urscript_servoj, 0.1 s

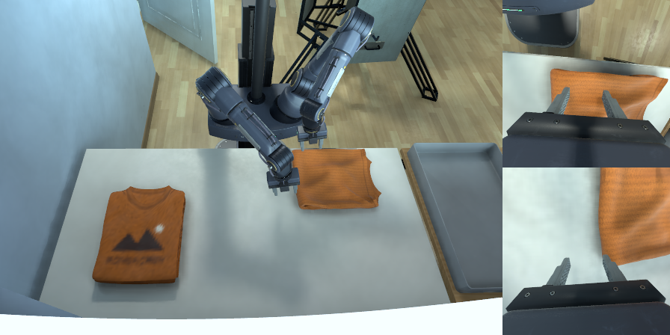R joints -22 52 11 74 -19 60 40, 519 67 81, 0 20 -98, 1 98 20, 62. L joints -11 11 7 129 -37 56 43, 317 201 83, 0 18 -98, 1 98 18, 62. Torso joints 418. Base. Camera 1088 -135 1132, -54 6 -84, 7 100 3
servoj([-0.3849, 0.9113, 0.1954, 1.2880, -0.3274, 1.0453, 0.6971]) # right
rq_move(112) # right
servoj([-0.1917, 0.1974, 0.1167, 2.2475, -0.6541, 0.9808, 0.7459]) # left
rq_move(111) # left
set_torso([0.418])
set_base([0.000, 0.000, 0.0000])

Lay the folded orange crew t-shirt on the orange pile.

servoj([-0.4049, 0.9792, 0.1947, 1.2074, -0.3231, 1.0418, 0.7080]) # right
servoj([-0.2727, 0.2745, 0.1494, 2.2506, -0.6760, 0.9825, 0.8875]) # left
set_base([0.000, 0.000, 0.0003])
